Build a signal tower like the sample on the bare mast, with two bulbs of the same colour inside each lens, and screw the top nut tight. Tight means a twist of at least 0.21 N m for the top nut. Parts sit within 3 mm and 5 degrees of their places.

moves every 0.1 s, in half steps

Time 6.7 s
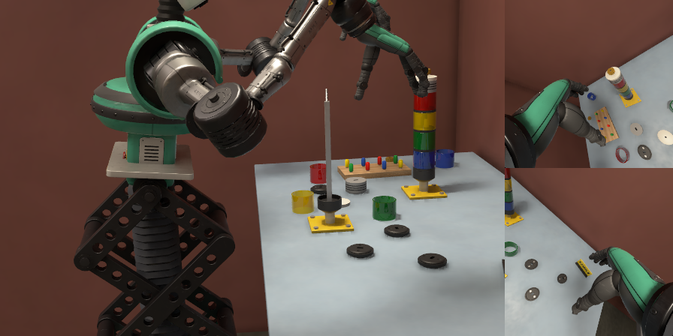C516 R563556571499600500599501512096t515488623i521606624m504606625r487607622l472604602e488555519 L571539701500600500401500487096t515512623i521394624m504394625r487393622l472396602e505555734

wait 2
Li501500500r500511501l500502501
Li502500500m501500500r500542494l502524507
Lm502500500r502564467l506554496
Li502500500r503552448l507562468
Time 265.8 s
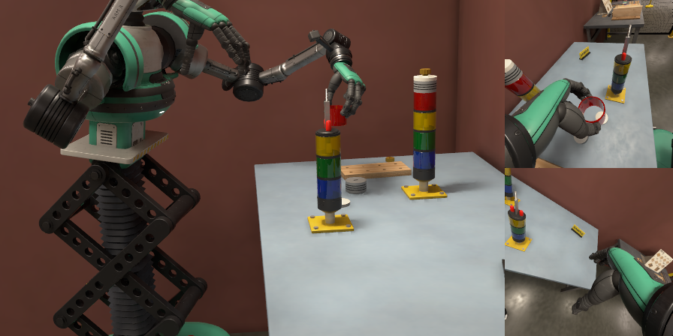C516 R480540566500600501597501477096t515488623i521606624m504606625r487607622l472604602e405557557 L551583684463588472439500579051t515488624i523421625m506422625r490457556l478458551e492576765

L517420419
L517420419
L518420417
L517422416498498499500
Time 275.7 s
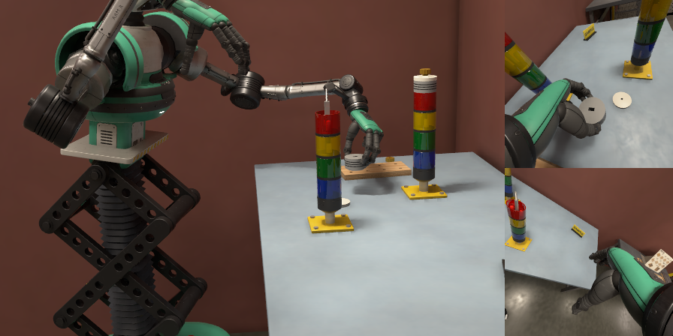C516 R479540566500600501597501477096t515488623i521606624m504606625r487607622l472604602e405557557 L564618691470593478440500580051t515489625i524422625m506423625r490460559l479460553e491581761

L494400431500506500500
L493400430500506500500r499499498l500499498
L494400431499506502500
L494400431499506502500
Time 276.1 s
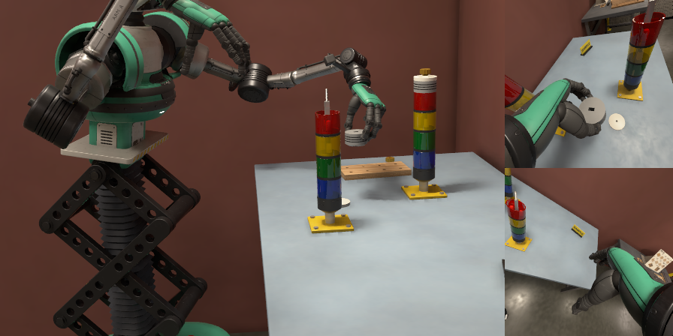C516 R480540566500600501597501477096t515488623i521606624m504606625r487607622l472604602e405557557 L562597677469593479443500582051t515489625i524422625m506423625r490459556l478459551e497574753

L494400431500506500500r500498499
L494400431500506500500e530442447
L495400429500506500500
L495400429500506500500
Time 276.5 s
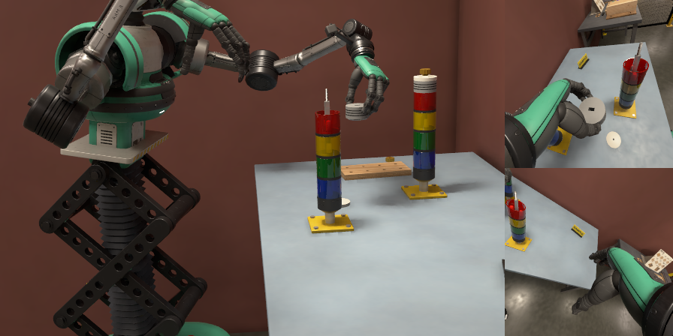C516 R480540566500600501597501477096t515488623i521606624m504606625r487607622l472604602e405557557 L561577663468593480447500585051t515489625i524422625m506423625r490457556l478459551e504563742

L494402431498506499500
L490404430498506499500
L481408428498506499500
L467424432500504500500
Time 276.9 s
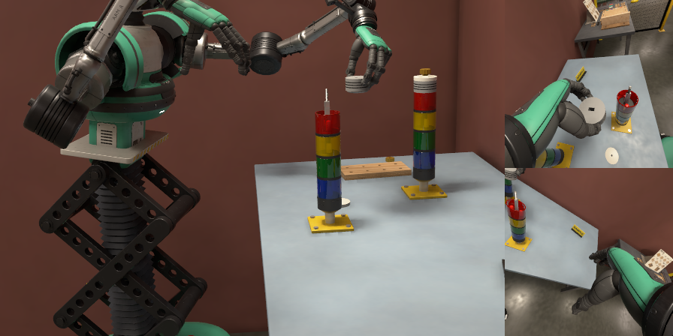C516 R480540566499600501597501477096t515488623i521606624m504606625r487607622l472604602e405557557 L559558648467593481451500587051t515489625i524422625m506423625r490457556l478459551e506549728

L453448441500502500500
L451472455
L461488471
L479498488
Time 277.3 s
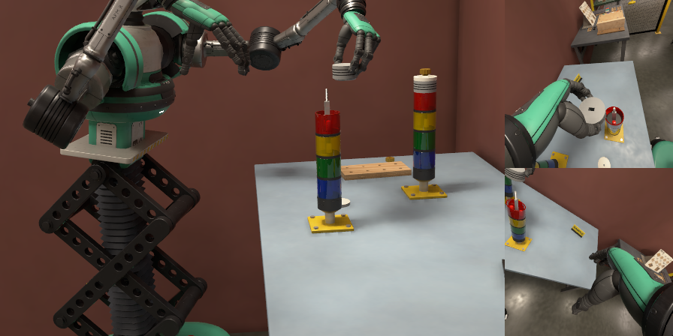C516 R479540566500600501597501477096t515488623i521606624m504606625r487607622l472604602e405557557 L550551638467593482452500588051t515489625i524422625m506423625r490457556l478459551e505547723

L490500497
hold
hold
L502500501500502500500
